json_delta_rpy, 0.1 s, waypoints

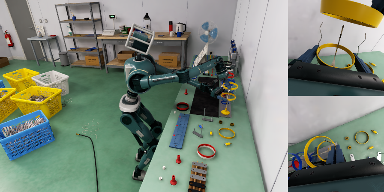R 693 -167 260, 43 -24 -87, -41 -91 5, 4. L 719 -121 153, 77 -63 -9, -63 -77 1, 106. Base. Camera 224 -1456 887, -11 87 -47, 99 9 -6

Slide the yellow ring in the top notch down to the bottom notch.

{"right": {"position": {"x": -0.2, "y": -0.4, "z": -12.7}, "rotation": {"roll": -0.4, "pitch": -0.6, "yaw": 0.1}, "grip": 0.00}, "left": {"position": {"x": -1.7, "y": -1.7, "z": 0.0}, "rotation": {"roll": -0.7, "pitch": 0.2, "yaw": -0.4}, "grip": 0.89}, "base": {"forward": -0.1, "left": -0.1, "turn_left": 0.0}}
